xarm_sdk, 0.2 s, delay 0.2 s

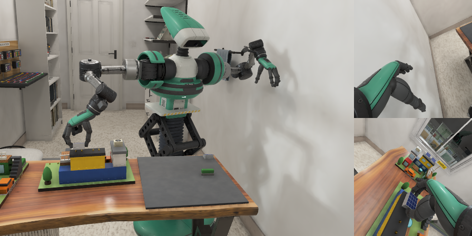R 319 -668 925, 1 -1 -100, -32 -95 1, 37, tips 14 20 124, 24 72 125, 6 73 125, -10 43 56, -22 42 51. L 360 328 1126, 0 -1 -100, -100 1 0, 96, tips 15 12 123, 21 -106 124, 4 -106 125, -13 -107 122, -28 -104 102. Base. Camera 1434 -1003 1336, -79 56 -25, 57 82 5
right.set_servo_cartesian([319.1, -667.9, 925.0, 179.4, -0.6, -18.6])
right.set_gripper_position(330)
right.move_thumb(14.2, 20.4, 124.4)
right.move_index(23.8, 72.5, 125.3)
right.move_middle(5.8, 72.9, 124.8)
right.move_ring(-9.8, 42.8, 55.6)
right.move_little(-21.7, 41.5, 50.7)
left.set_servo_cartesian([360.4, 327.9, 1125.6, -179.9, -0.4, -90.6])
left.set_gripper_position(850)
left.move_thumb(15.0, 12.0, 123.1)
left.move_index(21.1, -105.7, 124.2)
left.move_middle(4.0, -106.2, 125.3)
left.move_ring(-12.6, -106.9, 121.5)
left.move_little(-28.1, -104.4, 102.2)
base.move(0.0, 0.0, 0.0)

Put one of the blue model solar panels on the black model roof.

right.set_servo_cartesian([320.8, -667.7, 918.2, 179.9, -1.5, -19.6])
right.set_gripper_position(199)
right.move_thumb(15.1, 35.3, 121.5)
right.move_index(22.8, 65.0, 124.1)
right.move_middle(6.4, 66.4, 123.3)
right.move_ring(-10.0, 42.6, 55.6)
right.move_little(-21.3, 41.5, 50.8)
left.set_servo_cartesian([360.6, 328.1, 1125.5, -179.9, -0.4, -90.6])
base.move(0.0, 0.1, 0.0)
